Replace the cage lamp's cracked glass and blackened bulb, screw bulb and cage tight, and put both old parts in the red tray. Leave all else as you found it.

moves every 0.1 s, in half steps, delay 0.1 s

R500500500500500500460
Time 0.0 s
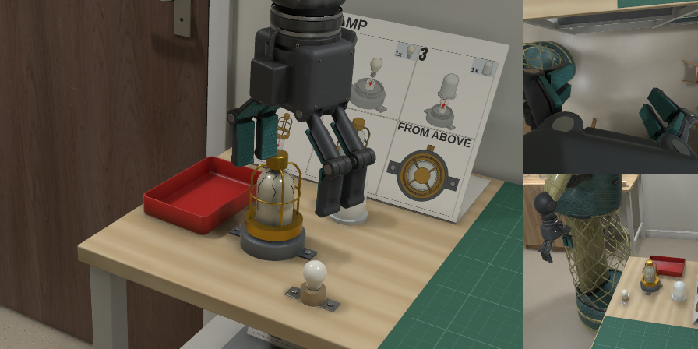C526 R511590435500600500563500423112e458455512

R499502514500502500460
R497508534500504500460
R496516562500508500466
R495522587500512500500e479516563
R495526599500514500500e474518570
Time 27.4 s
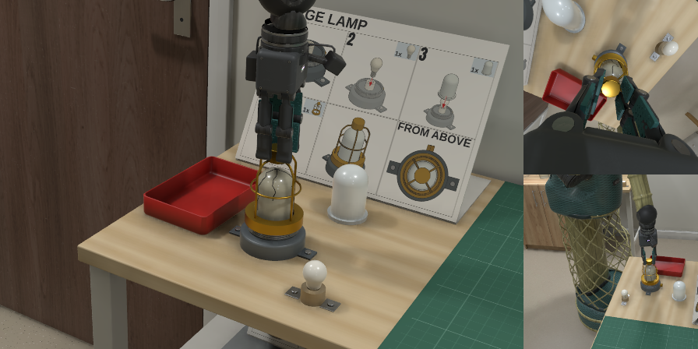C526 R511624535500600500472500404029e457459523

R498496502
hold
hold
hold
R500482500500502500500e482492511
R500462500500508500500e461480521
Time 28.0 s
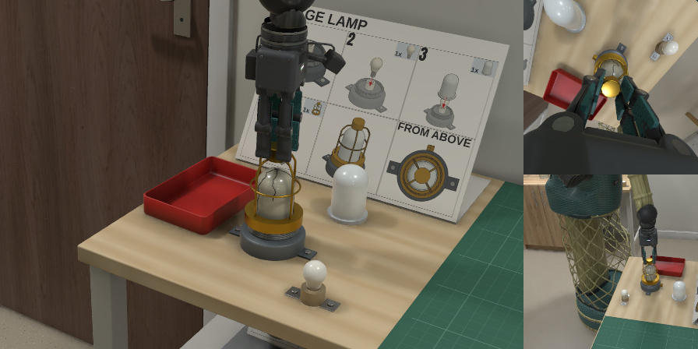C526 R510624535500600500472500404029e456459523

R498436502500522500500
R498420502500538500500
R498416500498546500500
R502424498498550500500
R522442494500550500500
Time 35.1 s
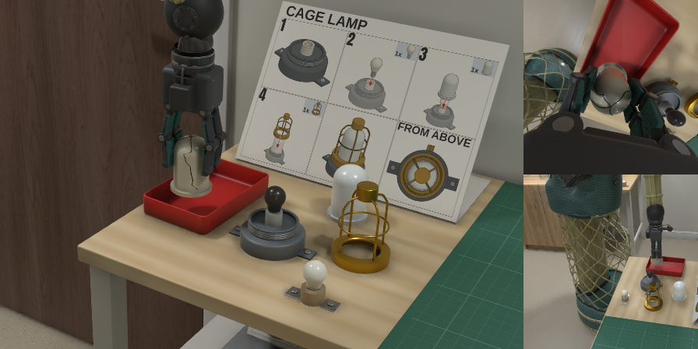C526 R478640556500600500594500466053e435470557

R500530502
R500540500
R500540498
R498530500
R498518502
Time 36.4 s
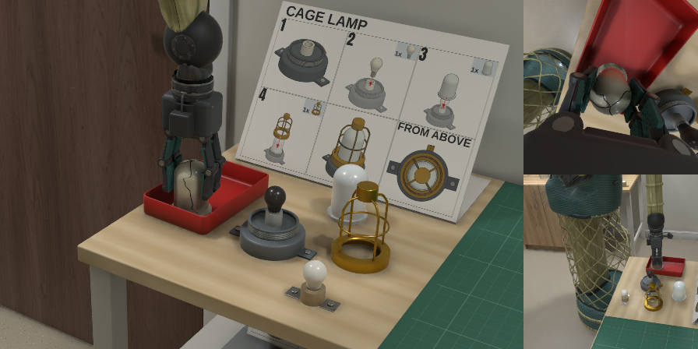C526 R478651556500600500594500466053e445477557

R500502498
hold
hold
R500500500500500500515
hold
R498498500
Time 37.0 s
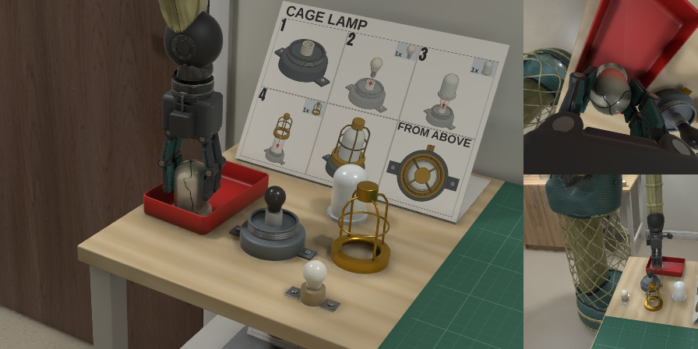C526 R478651556500600500594500466053e445477557

R498492500
R500478500500506500500e482484498
R500462500500512500500e463474503
R498446500500522500500
R500440498500532500500e436466512
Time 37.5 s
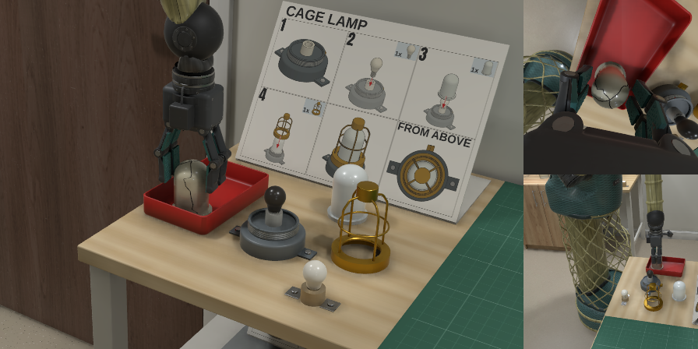C526 R478646556500600500592500461068e441474557

R518446489500542500500e467468493
R540458475500550500500e493478484
R563470459500566500500e516490479
R579478452500578502500e524506491
R586488448500584502500e525526509
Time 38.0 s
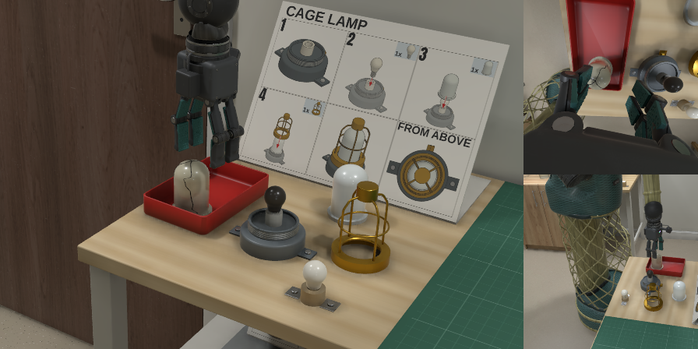C526 R486633550500600500566500425068e434467555

R586498448500582500500e524540521
R579510450500574500500e533546519
R570520457498564500500e540548514
R544538474498548498500e538546512
R516550491498532498500
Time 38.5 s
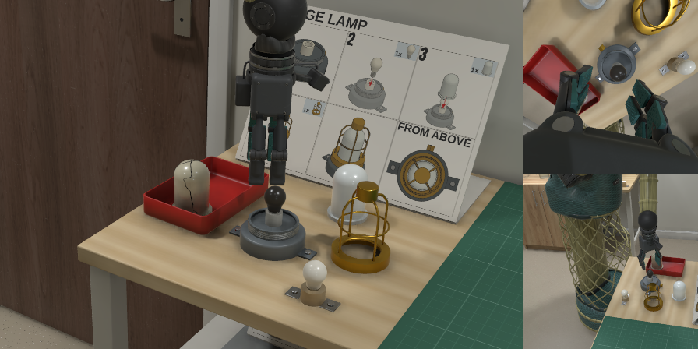C526 R508634536499600500499500400068e443477558

R500546500500516498500
R498534502
R500518500
hold
hold
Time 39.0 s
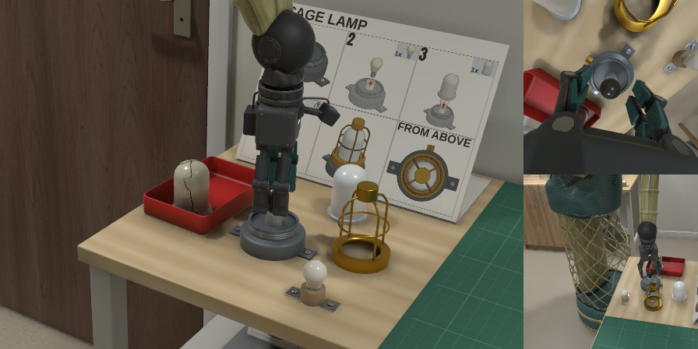C526 R511644535500600500484500401068e450485560

hold
hold
hold
R498500500500500500460
R498500500500500500460
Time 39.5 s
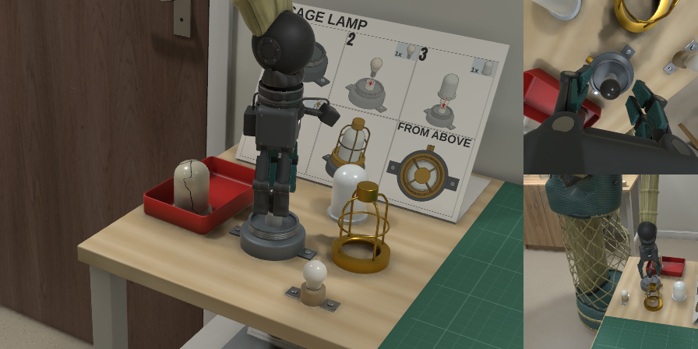C526 R511644535500600500484500401068e450485560

R500498500500500500460
R500498500500500500473
hold
hold
R500500500498476500500e509494487
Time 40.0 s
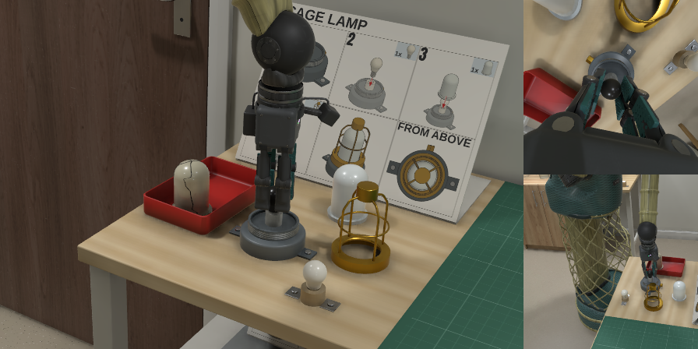C526 R511644535500600501484501401029e450485560

R500500500498432500500
R500500498500402500500e535472446
R500498498500394500500e539468436
R500498498500392500500e539472434
R502498500500392500500e539476434
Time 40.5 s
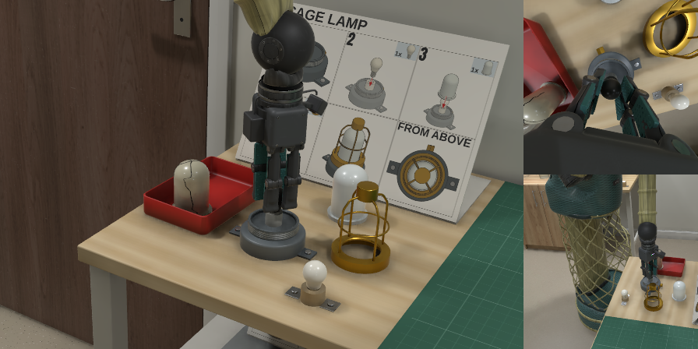C526 R511644535500600500547500412029e456479549

R502498500500392500500
R502498500500392498500e537482436
R500498500500394498500
R500498500502392500500e532488439
R500498500502396500500e530490443
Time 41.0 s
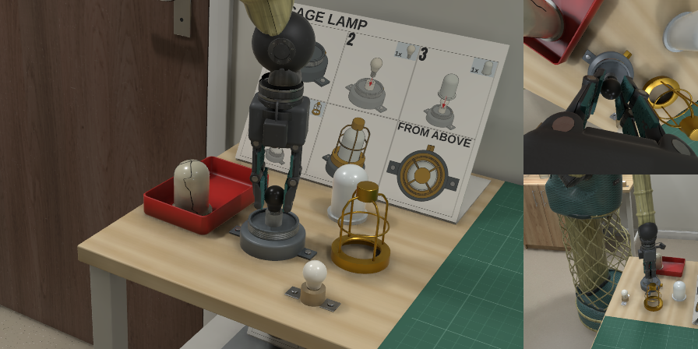C526 R511644535500600499600500496029e465474533

R500498500500396498500
R500498500500398500500
R500498500500398500500
R500498500500398498500
R500498500500398500500
